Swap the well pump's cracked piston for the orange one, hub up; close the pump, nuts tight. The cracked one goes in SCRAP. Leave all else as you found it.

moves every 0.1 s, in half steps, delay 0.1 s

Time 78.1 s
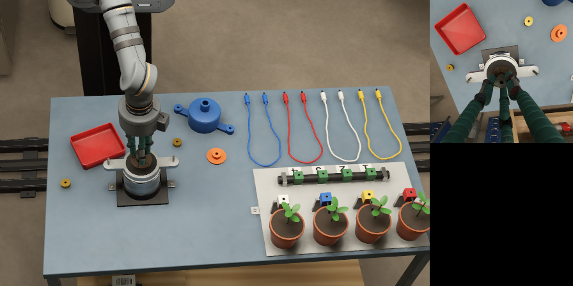C554 R475864507500600500566500575027e454765556

R502500500498380500500
R502500500500380500500
R502500500500380500500
R502500500498380500500
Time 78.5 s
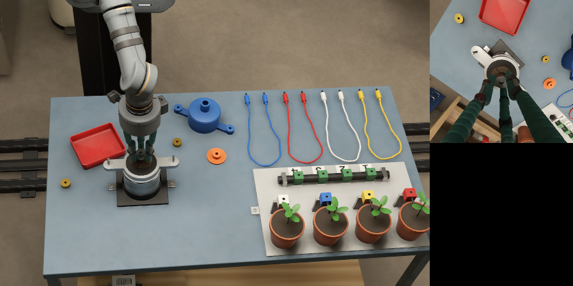C554 R475864507500600500483500598027e454765556

R500500500498380500500
R500500500500380500500
R500500500500388500500
R500500500498428500500
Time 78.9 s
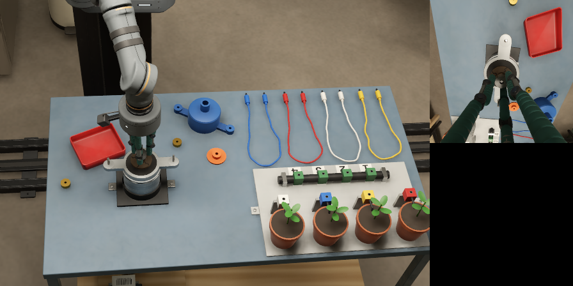C554 R475864507500600500412500548027e453765556

hold
hold
R500500500500500500500
hold
hold
